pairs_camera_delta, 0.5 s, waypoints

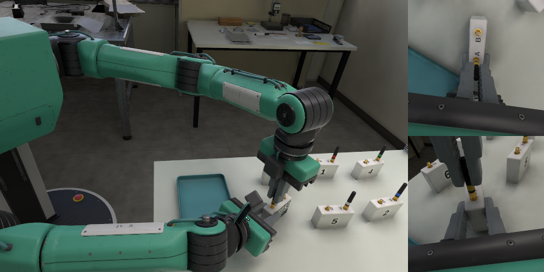R 147 173 600, 69 -5 72, 66 47 -59, 25. L 154 126 571, -7 81 58, 56 51 -65, 7. Camera 517, 7 -82 -57

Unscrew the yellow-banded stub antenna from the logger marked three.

R: position x=+0 y=+1 z=-1 rotation rx=+0.0 ry=+0.0 rz=+0.1 grip=-24 | L: position x=+0 y=+0 z=-1 rotation rx=+4.4 ry=-51.5 rz=-36.6 grip=-7
